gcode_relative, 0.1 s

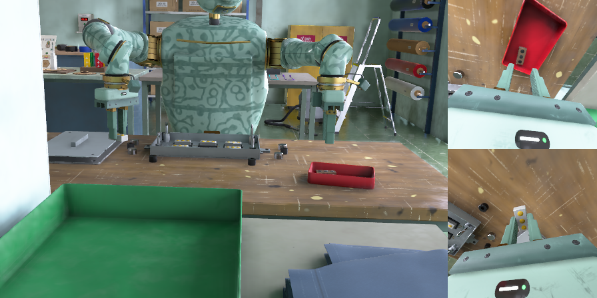R 666 -215 96, 0 -1 -100, 84 -54 1, 21. L 694 327 108, 4 1 -100, 100 0 4, 36. Base. Camera 1954 113 377, -97 -4 -24, -4 100 2

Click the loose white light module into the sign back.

T1 G91 G1 X-14.2 Y15.5 Z3.0 A-0.2 B0.4 C2.1 S0.0
